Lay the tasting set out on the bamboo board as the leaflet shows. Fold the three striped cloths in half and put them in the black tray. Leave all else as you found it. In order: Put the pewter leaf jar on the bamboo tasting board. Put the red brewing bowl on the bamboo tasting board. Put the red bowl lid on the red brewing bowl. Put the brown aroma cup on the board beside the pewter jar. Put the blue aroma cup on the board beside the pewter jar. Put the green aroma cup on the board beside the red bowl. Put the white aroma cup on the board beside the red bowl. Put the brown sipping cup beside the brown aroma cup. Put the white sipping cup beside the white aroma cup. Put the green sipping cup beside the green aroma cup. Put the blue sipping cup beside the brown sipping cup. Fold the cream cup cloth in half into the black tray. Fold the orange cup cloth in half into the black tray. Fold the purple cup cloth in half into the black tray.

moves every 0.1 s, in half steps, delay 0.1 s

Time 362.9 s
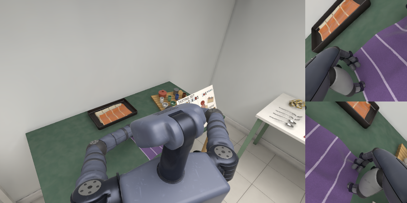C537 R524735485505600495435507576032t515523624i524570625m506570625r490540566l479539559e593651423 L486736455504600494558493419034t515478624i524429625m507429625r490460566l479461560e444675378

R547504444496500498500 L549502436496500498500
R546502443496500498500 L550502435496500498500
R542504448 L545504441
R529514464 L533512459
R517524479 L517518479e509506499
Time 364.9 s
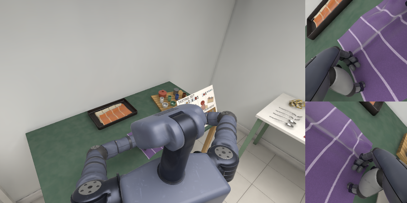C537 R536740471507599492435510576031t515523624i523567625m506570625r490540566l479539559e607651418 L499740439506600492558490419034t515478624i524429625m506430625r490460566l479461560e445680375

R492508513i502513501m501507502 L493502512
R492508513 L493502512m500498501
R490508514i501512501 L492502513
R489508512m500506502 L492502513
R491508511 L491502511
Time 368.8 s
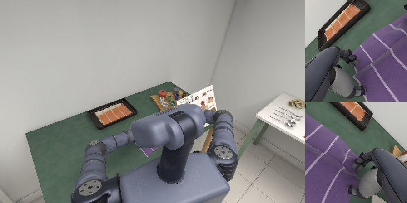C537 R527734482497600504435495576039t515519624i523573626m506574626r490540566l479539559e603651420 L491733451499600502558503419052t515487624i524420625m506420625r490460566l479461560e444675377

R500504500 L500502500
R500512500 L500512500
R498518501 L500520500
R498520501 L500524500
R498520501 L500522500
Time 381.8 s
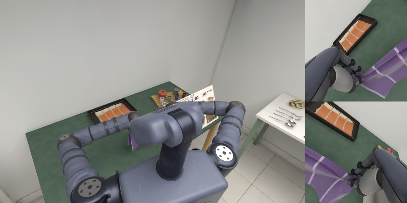C537 R519696458498600504451496587000t515532624i523543623m506544624r490543556l478542551e610634421 L478695435499600502540502409000t518465623i524453625m505460622r490457556l478458551e416660375

B555501522
B560501523
R499498498 B562502525
B562502524
B558501521
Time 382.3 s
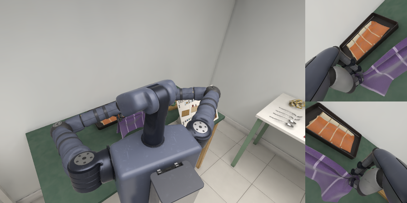C537 R495697486498600503444496583000t515532624i523543623m506544624r490543556l478542551e589634456 L455696459499600501548502412000t518465623i524453625m505460622r490457556l478458551e400660394

L499500498 B550501518
R503498498 B541501516
B530501512
L504496495 B518500506
hold
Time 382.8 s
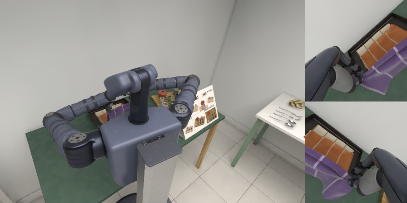C537 R473697508498600503438497578000t515532624i523543623m506544624r490543556l478542551e569634484 L435696478499600501554501416000t518465623i524453625m505460622r490457556l478458551e385660408

hold
hold
hold
hold
hold
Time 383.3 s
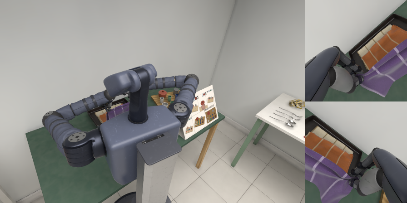C537 R472696508498600503438496578000t515532624i523543623m506544624r490543556l478542551e568634485 L435696479499600501554502416000t518465623i524453625m505460622r490457556l478458551e384660410

hold
R493504512 L492506510
R486510526 L482514524
R481514532500498500500 L477518530
R479516533 L477518530
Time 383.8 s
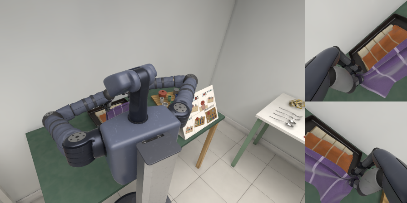C537 R470698511498600503438496578000t515532624i523543623m506544624r490543556l478542551e566635486 L433697482499600501554502416000t518465623i524453625m505460622r490457556l478458551e384660410

R480518528 L479520526
R482520524 L481520522
R481520522 L481520522
R482522524 L482522524
R481524525 L481524525
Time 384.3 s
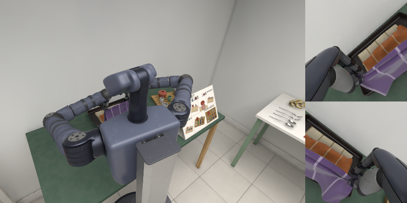C537 R465703519498600503437497578000t515532624i523543623m506544624r490543556l478542551e560637488 L427703489499600501554501416000t518465623i524453625m505460622r490457556l478458551e384662409

R481522525 L481524525
R481522525 L481522525
R481522525 L480520523e501498502
R481520525 L478520524
R480518523 L479518526
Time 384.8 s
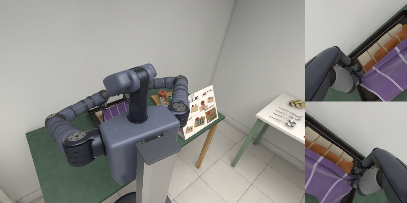C537 R460709526498600503437497578000t515532624i523543623m506544624r490543556l478542551e553640490 L421709496499600501554501416000t518465623i524453625m505460622r490457556l478458551e386664410

R481518525 L481518525
R481516525 L482516524
R488510515 L488510515
hold
hold
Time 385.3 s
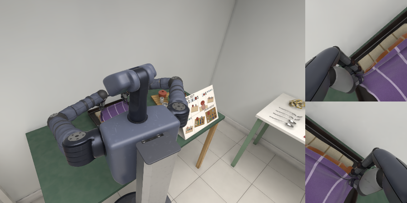C537 R455714532498600503437497578000t515532624i523543623m506544624r490543556l478542551e546643491 L416714502499600501554501416000t518465623i524453625m505460622r490457556l478458551e388665411

L501500497
hold
hold
hold
R503500501
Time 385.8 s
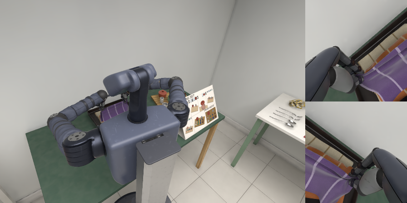C537 R455714532498600503437496578000t515532624i523543623m506544624r490543556l478542551e546643491 L416714502499600501554502416000t518465623i524453625m505460622r490457556l478458551e388665411

hold
R500500500
hold
hold
R492508510 L492506510
R483514521 L483514521
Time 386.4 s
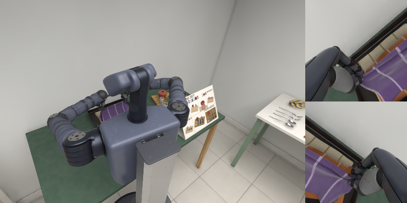C537 R455714533498600503437496578000t515532624i523543623m506544624r490543556l478542551e546643491 L416714502499600501554502416000t518465623i524453625m505460622r490457556l478458551e388665411

R479516526 L479518526
R479518526 L479518526
R482518524 L482516524
R483516521 L483516521
R485514520 L485516520
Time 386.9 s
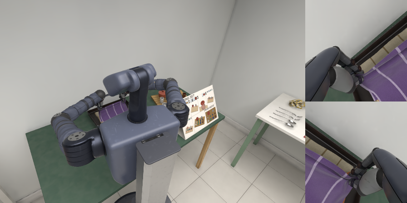C537 R449719540498600503437497578000t515532624i523543623m506544624r490543556l478542551e538646491 L411719509499600501554501416000t518465623i524453625m505460622r490457556l478458551e391666414

R485516520 L485516520
R485516520 L485516520
R486516519 L485516517
R487516516 L485516517
R487516516 L487516516
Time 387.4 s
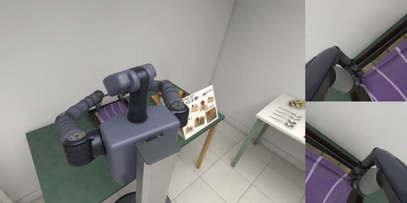C537 R445724545498600503437497578000t515532624i523544623m506544624r490543556l478542551e530650490 L406724515499600501554501416000t518465623i524453625m505460622r490457556l478458551e395667416

R489516517 L488516515
R488516515 L490516514
R490518514 L490516514
R489516512 L489516512
R492516510 L492516510
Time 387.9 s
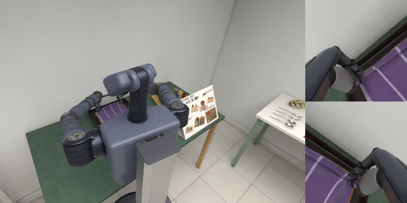C537 R442728549498600503437497578000t515532624i523544623m506544624r490543556l478542551e523654488 L403728519499600501554501416000t518465623i524453625m505460622r490457556l478458551e399668419

R494516509 L493516507
R494514509 L493514507
R493514507 L494514506
L496508505
L498502501
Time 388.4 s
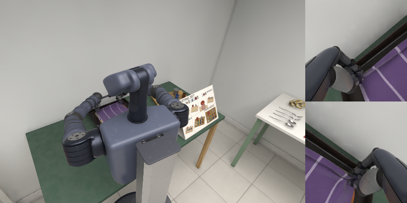C537 R440733551498600503437497578000t515532624i523543623m506544624r490543556l478542551e517658486 L402733521499600501554501416000t518465623i524453625m505460622r490457556l478458551e403669421

R501498502
hold
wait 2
Rt504535485i495488494m498488492 Lt502469486i494515492m499508494
Rt502521493i499501499m500501497r500499504l500500502 Lt499483493i498502498m500495499r500501504l501502502
Rt500501499i501517502m501517501r500498508l501497504 Lt498502500i501487501m501483502r500502508l501502506
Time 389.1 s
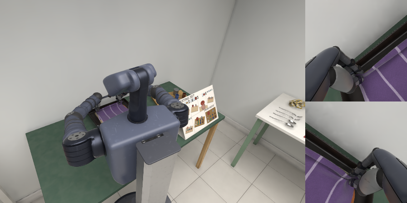C537 R440733551498600503437496578000t515532624i523544624m506544624r490543556l478542551e517658486 L402733521499600501554502416000t518465623i524452625m505459622r490457556l478458551e404669421

Rt500492501i502524503m500518501r500499506l501498507 Lt497511501i501480501m501479503r500501506l501502507
Rt499488502i500519501m500522502 Lt496515502i501479500m501476504l500501505
Rt500491501i499511499m500512501r500500502l500500503 Lt498510502i499489500r500500502
Rt500497500i499503499m500505501r500500502l500500502 Li499498500m500493501r500500502l500500502
Rr500500502 Lm500499500r500500502
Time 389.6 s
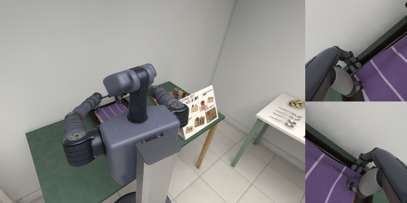C537 R440733551498600503437496578029t515525624i523569625m506570625r490541564l479539558e517658486 L402733521499600501554502416031t515476625i524429625m507430625r490459564l479461559e404669421

Rm500499500 Lt500499500m500501500
Rr500499501 L500500500r500501501
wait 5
L503500501
hold
hold
L500498500
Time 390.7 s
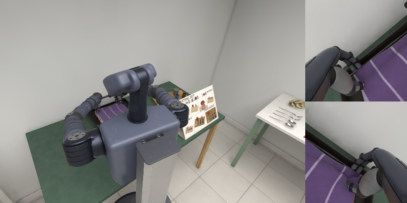C537 R440733551498600503437496578030t515524624i523569625m506569625r490540566l479539560e517658486 L402733521499600501554502416029t515475625i524431626m506431625r490460566l479461560e404669421

hold
R500496500 L500496500
R500488500 L500488500
R500480500 L500480500e490486499
R502478499 L500478500
R502476496 L501476497
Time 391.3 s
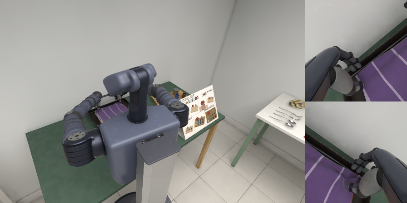C537 R440730552498600503437496578030t515524624i523569625m506569625r490540566l479539560e518657486 L402730521499600501554502416029t515475625i524431626m506431625r490460566l479461560e403667421

R502470496 L502470496
R504464495 L504464492
R506462491 L506462491
R510460486 L508462487
R518462476 L519460478
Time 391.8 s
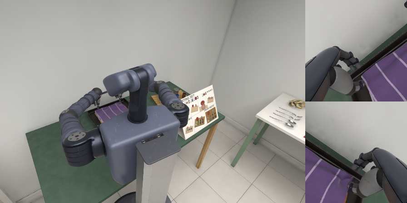C537 R441721550498600503437496578030t515524624i523569625m506569625r490540566l479539560e522651489 L403721520499600502554502416029t515475625i524431626m506431625r490460566l479461560e399664420

R525460469e548462511 L523460470
R527460465e549462508 L525460466e471484486
R529464464e551468504 L529464464
R531474460 L531472460
R534480458 L533480456
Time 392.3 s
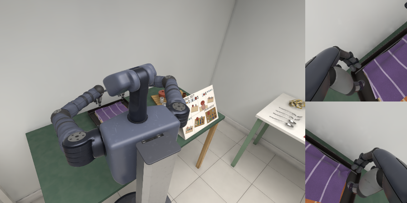C537 R448710541498600504437496578030t515524624i523569625m506569625r490540566l479539560e535642491 L410710511499600502554502416029t515475625i524431626m506431625r490460566l479461560e391661416

R535480455 L535482455
R535482455 L535482455
R535482455 L536482457
R527484465 L527486465e490494492
R512492482 L515492483
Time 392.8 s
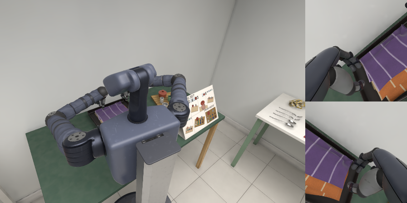C537 R458705529498600504437496578030t515524624i523569625m506569625r490540566l479539560e549638490 L419705499499600502554502416029t515475625i524431626m506431625r490460566l479461560e386662411

L502498496
hold
hold
hold
hold
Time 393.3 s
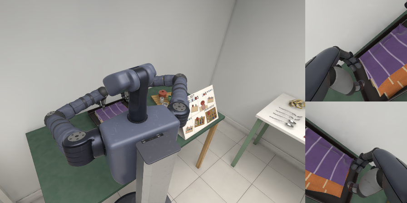C537 R458705528498600503437496578030t515524624i523569625m506569625r490540566l479539560e551637490 L420705498499600501554502416029t515475625i524431626m506431625r490460566l479461560e385661411

R502498499
hold
hold
hold
L503522498501492502500t500494500i500506500m500505500
L504544495504484502500
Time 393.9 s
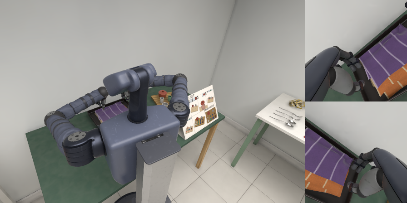C537 R459705528498600503437496578030t515524624i523569625m506569625r490540566l479539560e552637490 L420705498499600502555502417029t515475625i524431626m506431625r490460566l479461560e385661411

L504554495505482504500t500494500i500506500m500505500
L504554495505482504500t501496499i500503499m500502499
L504554495504482502500t501488496i499507498m500506498r500500498l500500498
L503554493504484502500t500496499i499503500m500502500r500499500l500500499e518524505
L503554493503484505500t501492498i499504499m500504499r500500498l500500498
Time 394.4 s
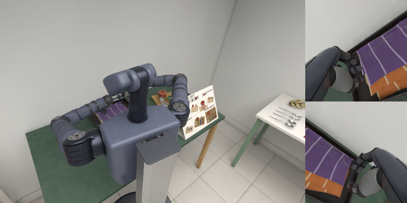C537 R459705528498600503437496578030t515524624i523569625m506569625r490540566l479539560e552637490 L421720497496600505568506427007t516463623i523441624m506439624r490460565l479461559e390669411

L504550495503484505500t501489496i499506498m499505498r500500497l501500497
L505540497502490503500t499506502i501497501m500499501r500500501l500500501
L502530496t499510503l500500502
L501524497r500500502l500500502
L502522496i500498500r500500501
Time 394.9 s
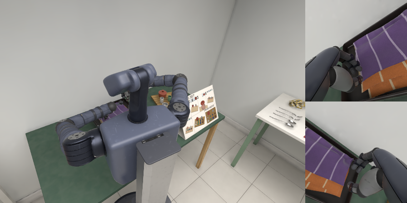C537 R459705528498600503437496578030t515524624i523569625m506569625r490540566l479539560e552637490 L422731495492600506574510434011t515465624i524440626m506440625r490460565l479461559e395675412

L502524496
L502522499
L502512499
hold
hold
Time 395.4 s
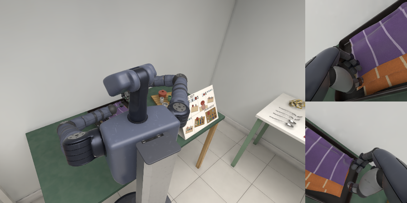C537 R459705528498600503437496578030t515524624i523569625m506569625r490540566l479539560e552637490 L422736495492600506574510434013t515467624i524439625m506439625r490460566l479461559e396678411

hold
L500504500
L500508500
L500510500503498501500
L500510500
L500508500501500502500
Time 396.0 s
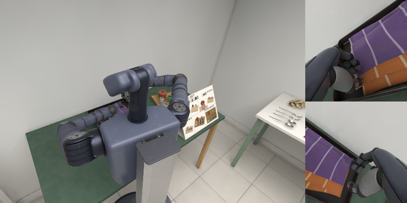C537 R459705528498600503437496578030t515524624i523569625m506569625r490540566l479539560e552637490 L422738495492599507575510434013t515467624i524439625m506439625r490460566l479461559e396679411

L500508500
L499506498501500502500
hold
hold
L497504502499500498500t500505500i500496500m500496500e498494504
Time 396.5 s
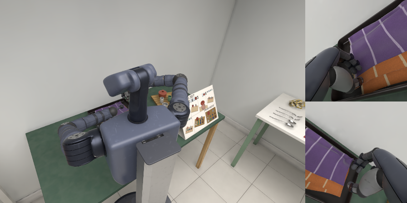C537 R459705528498600503437496578030t515524624i523569625m506569625r490540566l479539560e552637490 L422739495491599508574512434013t515467624i524439625m506439625r490460566l479461559e397679411

L495504503t500509500i500493500m500494500
L493504504496500498500t500509500i500492500
L493504504t500508500i500494500
L497504502498500497500t500507501i500496500m500498500
L499504498499500498500
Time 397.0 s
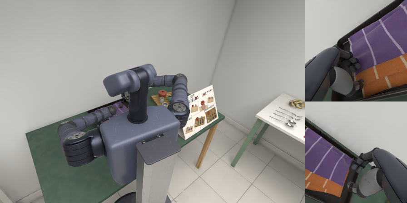C537 R459705528498600503437496578030t515524624i523569625m506569625r490540566l479539560e552637490 L421739496492599507575510434025t515473623i523432625m506434625r490460566l479461559e397678411

L499504498i501499501m500498501
hold
Lt500511501i500493501m500492501
L498504501t500513501i500491500m500490500
L497504502t501513501m500490500
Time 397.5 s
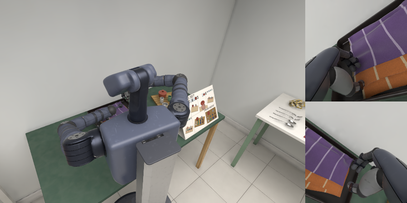C537 R459705528498600503437496578030t515524624i523569625m506569625r490540566l479539560e552637490 L421739496493600506575509434031t515475624i524429626m506431626r490460566l479461559e396678411

L497504502t501511500i500498499
L496506501i500502500m500501500
L497506502t500506500i500503500m500503500
L497504502499500498500t500504501m500503500
Lt500502501
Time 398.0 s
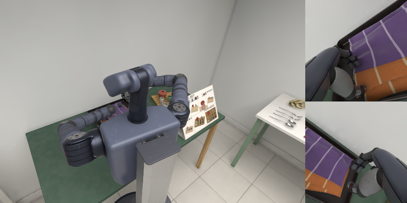C537 R459705528498600503437496578030t515524624i523569625m506569625r490540566l479539560e552637490 L420738497493600506575509434047t515486624i524424625m506424626r490460566l479461559e397678412

Lt500500501
Lt500499500
Lt500498500
hold
L499500498t501497500
L499494498t501496500
L498488501
